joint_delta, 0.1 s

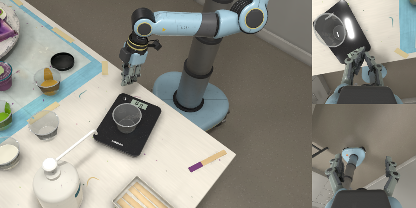R joints 29 0 86 0 -115 0, 516 -241 249, 0 0 -100, 0 -100 0, 104. L joints 2 29 89 20 -79 31, 422 458 111, 19 15 -97, 51 -86 -3, 0. Torso joints 703. Camera 465 1144 907, -14 -59 -80, -99 9 11

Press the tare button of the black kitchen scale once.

R500500500501500500500 L514461417438594545500
